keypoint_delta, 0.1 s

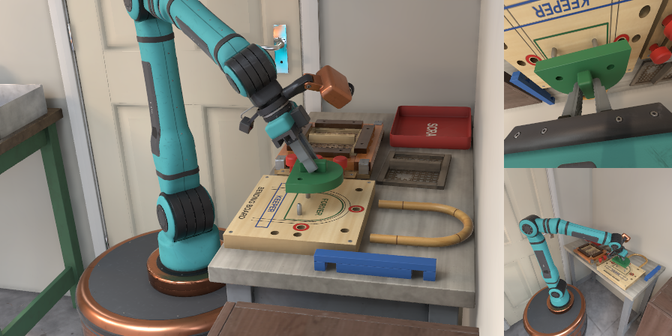R 84 517 1249, 49 86 -12, 25 -1 97, 20. Camera 608, -3 38 92, 100 7 0

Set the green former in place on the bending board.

R497517489502500511495501475
